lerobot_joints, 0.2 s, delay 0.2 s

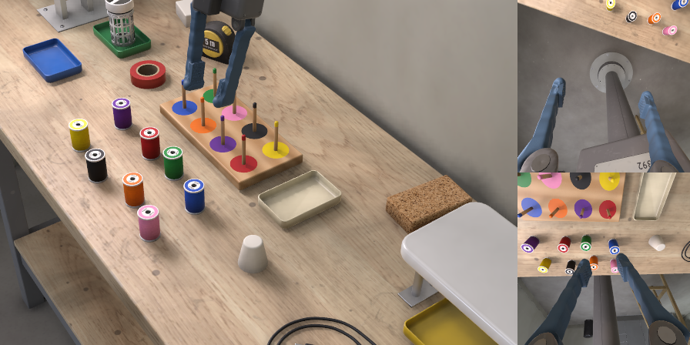R joints 118 -21 130 90 25 94 128, 500 -335 170, -26 11 -96, -44 -90 2, 44. L joints 115 15 -85 114 -99 110 -146, 339 -25 319, 0 0 -100, -50 -87 0, 124. Camera -433 -694 863, 73 22 -65, 30 -95 1
{"right_j1.pos": 117.7, "right_j2.pos": -20.7, "right_j3.pos": 129.7, "right_j4.pos": 90.1, "right_j5.pos": 24.8, "right_j6.pos": 93.6, "right_j7.pos": 127.6, "right_grip.pos": 35, "left_j1.pos": 114.9, "left_j2.pos": 15.3, "left_j3.pos": -85.0, "left_j4.pos": 113.6, "left_j5.pos": -99.1, "left_j6.pos": 110.4, "left_j7.pos": -145.9, "left_grip.pos": 100}

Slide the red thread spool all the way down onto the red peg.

{"right_j1.pos": 112.3, "right_j2.pos": -21.4, "right_j3.pos": 139.7, "right_j4.pos": 79.2, "right_j5.pos": 20.8, "right_j6.pos": 98.3, "right_j7.pos": 138.0, "right_grip.pos": 35, "left_j1.pos": 114.9, "left_j2.pos": 15.3, "left_j3.pos": -85.0, "left_j4.pos": 113.6, "left_j5.pos": -99.1, "left_j6.pos": 110.4, "left_j7.pos": -145.9, "left_grip.pos": 100}
